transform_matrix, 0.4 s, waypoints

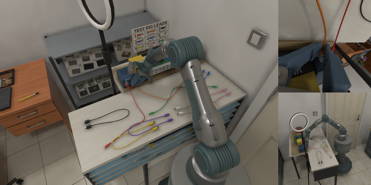R 691 45 53, 20 51 -84, -1 86 51, 10. Base. Camera -101 351 873, 63 -27 -73, -45 -89 -6
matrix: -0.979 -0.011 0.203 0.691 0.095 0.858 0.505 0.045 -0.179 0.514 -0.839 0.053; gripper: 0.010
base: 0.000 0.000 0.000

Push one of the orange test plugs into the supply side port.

matrix: -0.979 -0.010 0.201 0.691 0.095 0.858 0.506 0.044 -0.178 0.514 -0.839 0.054; gripper: 0.050
